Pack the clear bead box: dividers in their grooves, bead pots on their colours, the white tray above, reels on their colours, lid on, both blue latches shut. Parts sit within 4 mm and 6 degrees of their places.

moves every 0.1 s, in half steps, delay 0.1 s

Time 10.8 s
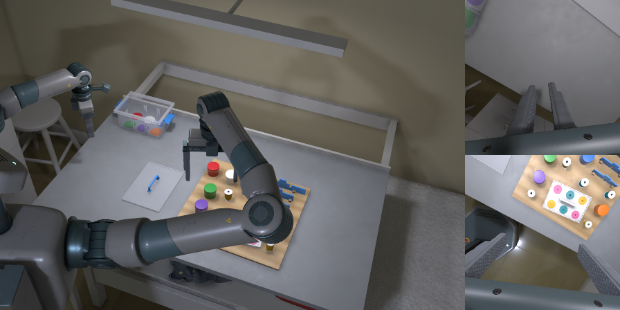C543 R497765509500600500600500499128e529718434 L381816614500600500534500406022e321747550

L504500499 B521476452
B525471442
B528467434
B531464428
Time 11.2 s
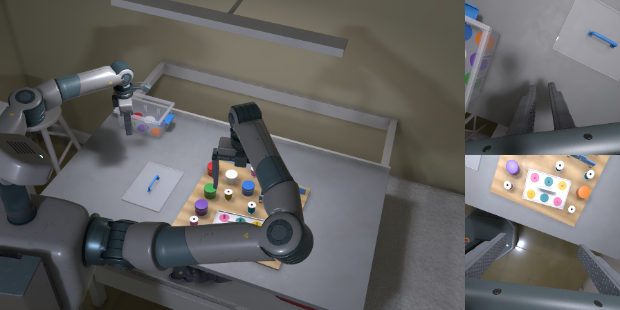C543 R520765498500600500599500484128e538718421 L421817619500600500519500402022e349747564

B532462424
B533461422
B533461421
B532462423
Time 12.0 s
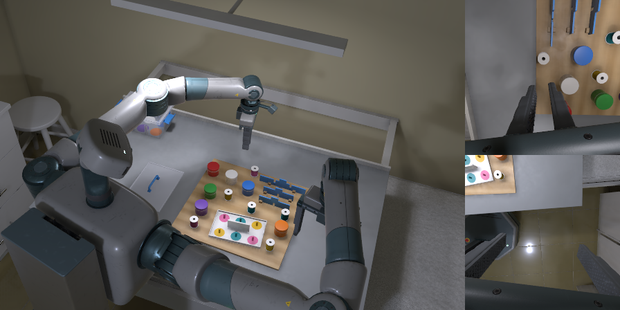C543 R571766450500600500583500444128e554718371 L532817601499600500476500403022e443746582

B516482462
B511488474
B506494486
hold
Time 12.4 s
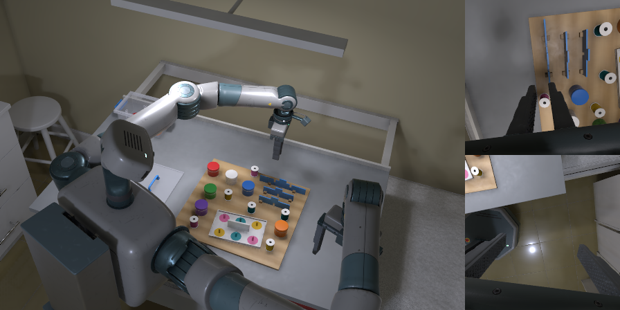C543 R579766435499600500577500436128e555717357 L556817590499600500466500406022e469746580

hold
hold
hold
hold
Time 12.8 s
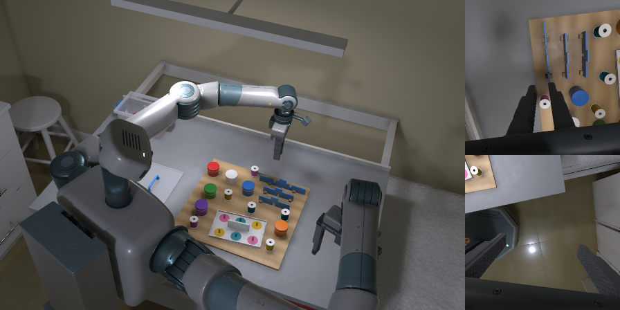C543 R579765435500600500576500435128e555717356 L556816590500600500466500406022e471746579

hold
hold
hold
L499506496
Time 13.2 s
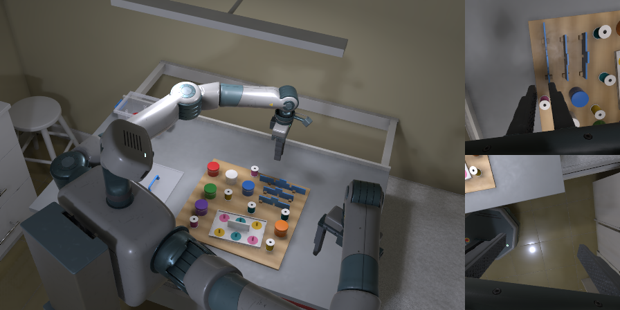C543 R579765435500600500576500435128e555718356 L556817590500600500466500406022e471747579

L506516489500502500500
L515536478500504500500
L522552471500506500500
L525560467500506498500
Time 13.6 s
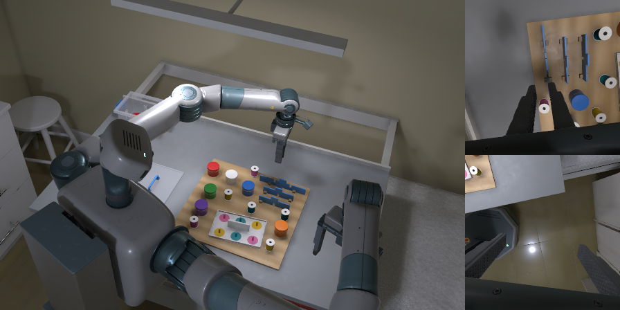C543 R579765435500600500576500435128e555718356 L558820588500600500465500406022e473748578

L523558469500506498500
R496498499 L518546474
L511532481
L504518488
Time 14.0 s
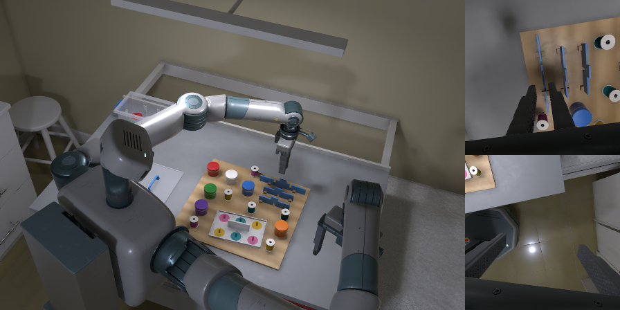C543 R579765435500600500576500435128e555718356 L562829583500600500462500407022e476754574

L501508494
hold
hold
hold
hold
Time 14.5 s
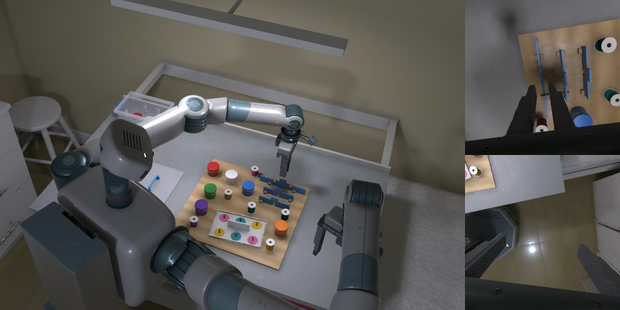C543 R579765435500600500576500435128e555718356 L563831582500600500462500408022e477755573

hold
L494496499
L492494499
hold
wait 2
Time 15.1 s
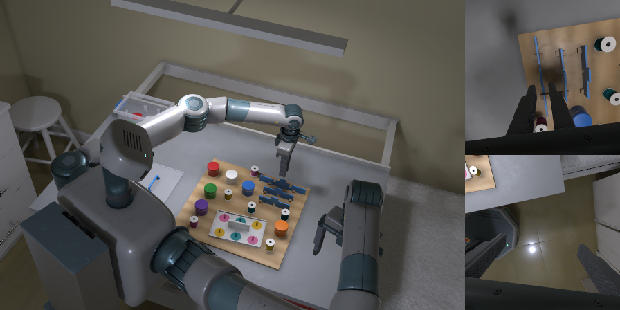C543 R579765435500600500576500435128e555718356 L562830582500600500462500407022e477755574

hold
L498512498
L500528498
L500550498
L500562500
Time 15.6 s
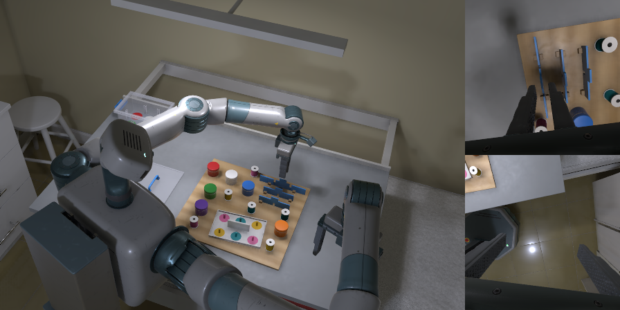C543 R579765435500600500576500435128e555718356 L563833582500600500462500408022e477756574

L498558500
L496542499
L496524499
hold
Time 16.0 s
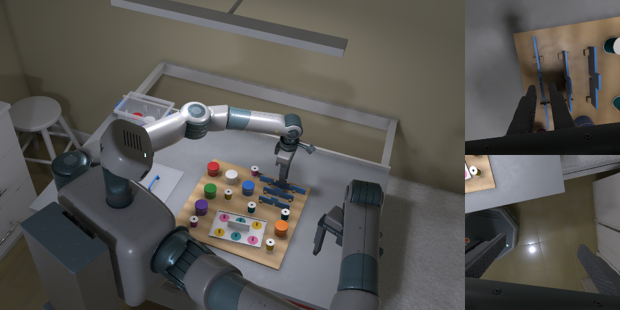C543 R579765435500600500576500435128e555718356 L563842582500600500462500408022e478762572

hold
L496498499500500500491
L496498499
hold
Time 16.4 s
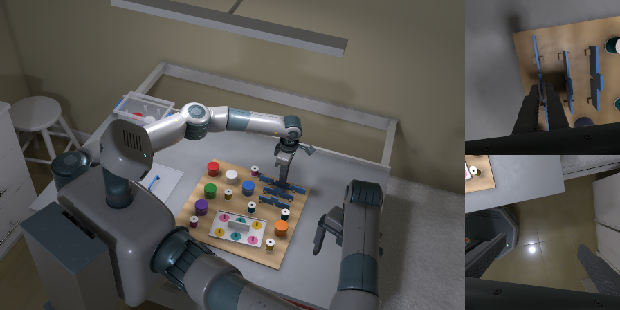C543 R579765435500600500576500435128e555718356 L563843582500600500462500408013e478763572

hold
L496498499500500500487
hold
L496496499
L496482499
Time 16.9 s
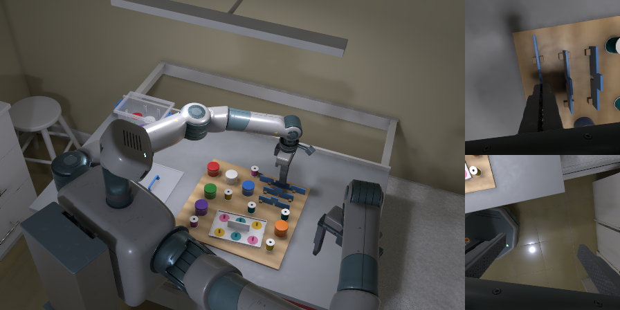C543 R579765435500600500576500435128e555718356 L563843582500600500462500408003e478763572

L496464499
L492432503
L480408509
L454396526
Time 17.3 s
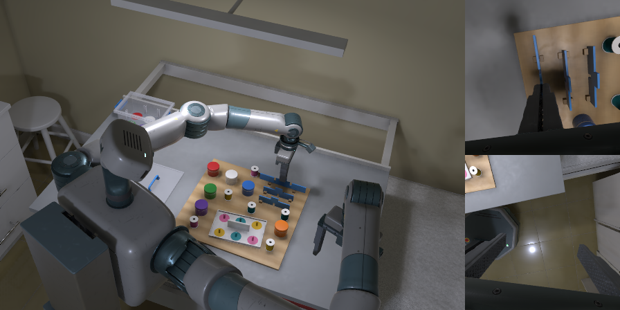C543 R579766435500600500576500435128e555718356 L563838582500600500462500408003e478760573

L425400544
L400420561
L383438572
L374456577498498502500
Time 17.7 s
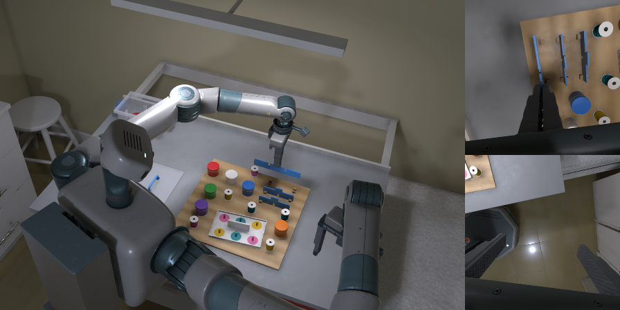C543 R579765435500600500576500435128e555718356 L554823588501600501462501408003e468750583

L370468578
L368478578
L367484580e376486565
L367488580e377488557
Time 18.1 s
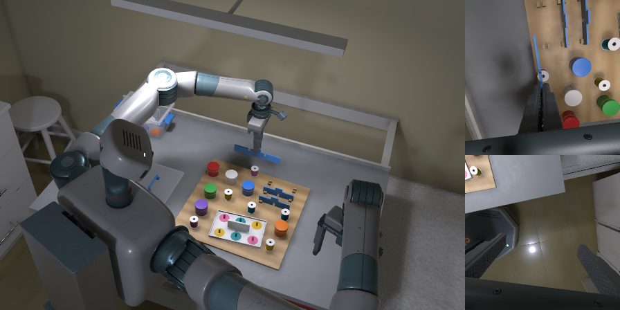C543 R579765435500600500576500435128e555718356 L534818600500600500463500407003e449745597

L367492582500498500500e382490550
L367496582
L367498582
L367498582
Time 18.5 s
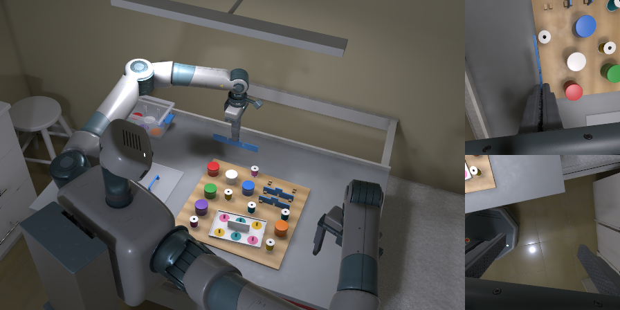C543 R579765435500600500576500435128e555718356 L514816613501600500463500407003e428743605

L367498582
L367498580
L367498580
L367498580500498500500e394504509
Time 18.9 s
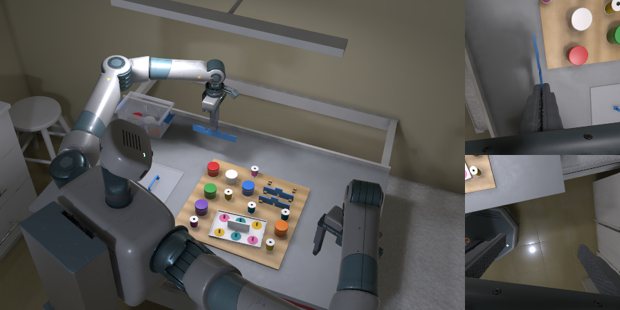C543 R579765435500600500576500435128e555718356 L493816626501600500463500407003e409744610

L367500582e396502503
L367500582
L367500582
L367498582
